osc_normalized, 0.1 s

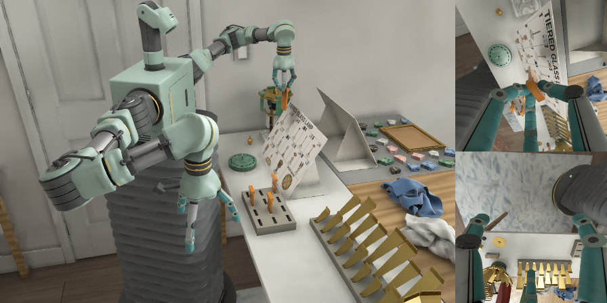R 336 -451 373, 0 0 -100, 0 100 0, 142, tips 0 -82 147, 71 41 147, -71 41 147. L 376 469 383, 3 1 -100, 74 67 2, 9, tips 0 21 146, 6 -5 144, -7 -5 144. Base. Camera 612 -1128 969, -26 83 -49, 96 28 -3

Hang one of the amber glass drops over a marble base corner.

[0.000, 0.000, 0.000, 0.000, 0.000, 0.000, -1.00, 0.000, 0.000, 0.000, 0.000, 0.000, 0.000, 0.000, 0.000, 0.000, -0.017, 0.142, 0.045, 0.011, -0.011, 0.098, 1.00, 0.000, 0.000, 0.000, 0.000, 0.000, 0.000, 0.000, 0.000, 0.000, 0.000, 0.000, 0.000]
